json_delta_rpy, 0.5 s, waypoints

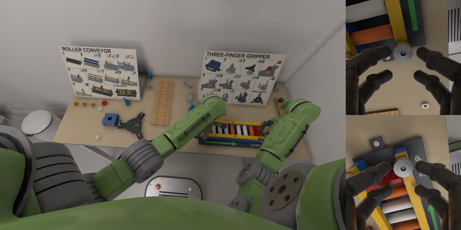R 396 -440 77, 0 0 -100, -96 27 0, 31, tips 18 -23 146, 18 23 146, -18 23 146, -18 -23 146. L 393 -119 76, 0 0 -100, -97 24 0, 31, tips 18 24 146, 18 -23 147, -18 -23 146, -18 23 147. Base. Camera 97 3 797, 47 4 -88, 8 -100 0

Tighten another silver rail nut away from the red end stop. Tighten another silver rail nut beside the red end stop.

{"right": {"position": {"x": -13.8, "y": -2.0, "z": 0.3}, "rotation": {"roll": 0.1, "pitch": -0.3, "yaw": 45.6}, "thumb": {"thumb_x": 0.0, "thumb_y": 0.6, "thumb_z": 0.7}, "index": {"index_x": 0.0, "index_y": 0.1, "index_z": 0.0}, "middle": {"middle_x": 0.0, "middle_y": -0.2, "middle_z": -0.2}, "ring": {"ring_x": 0.0, "ring_y": 0.2, "ring_z": -0.2}}, "left": {"position": {"x": -13.3, "y": -2.0, "z": 0.1}, "rotation": {"roll": -0.2, "pitch": -0.4, "yaw": 45.6}, "thumb": {"thumb_x": 0.0, "thumb_y": 0.1, "thumb_z": -0.1}, "index": {"index_x": 0.0, "index_y": 0.1, "index_z": 0.0}, "middle": {"middle_x": 0.0, "middle_y": -0.3, "middle_z": 0.1}, "ring": {"ring_x": 0.0, "ring_y": 0.0, "ring_z": -0.2}}}
